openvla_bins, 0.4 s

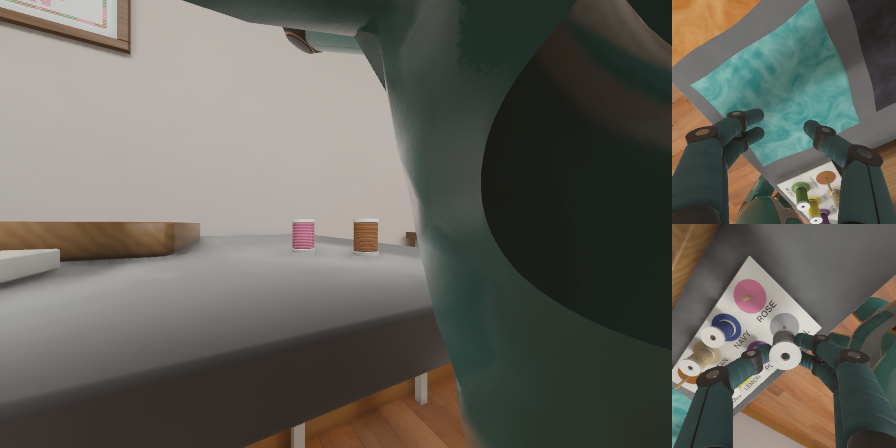R -214 -67 61, 1 100 0, 95 -1 -31, 23, tips 0 -21 145, 12 19 146, -12 19 146. L -651 -84 -56, 0 100 1, 14 -1 99, 43, tips 0 31 145, 12 -30 146, -12 -30 147. Base. Head -43 0. Camera 38, 0 -100 0

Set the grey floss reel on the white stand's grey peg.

128 135 127 128 128 128 17 128 128 128 128 128 128 128 128 128 128 128 128 128 128 128 88 128 128 128 128 128 128 128 128 128 128 128 128 128 128
